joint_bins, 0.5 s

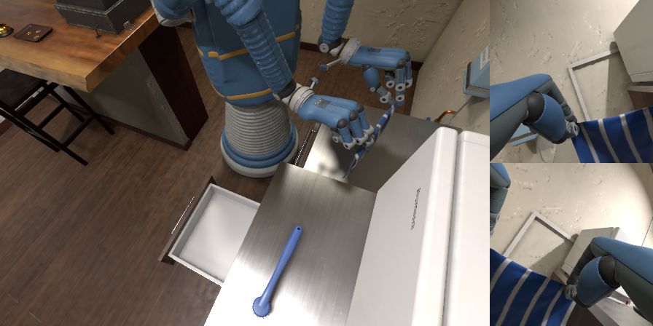R joints 126 -11 30 114 4 74 -16, 720 124 460, 67 32 -67, 63 24 74, 0, tips 27 62 196, 30 87 198, 11 72 101, -19 69 90. L joints 137 -11 12 142 50 82 18, 602 336 460, 62 26 -74, -51 -58 -63, 0, tips 27 -59 198, 31 -83 200, 11 -72 101, -19 -69 90. Torso joints 173. Camera 1013 -290 1109, -50 7 -86, 33 94 -11

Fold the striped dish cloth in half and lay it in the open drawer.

128 128 128 128 128 128 127 0 128 128 128 128 128 128 128 128 128 128 128 128 128 129 129 128 128 128 127 0 128 128 128 128 128 128 128 128 128 128 128 128 128
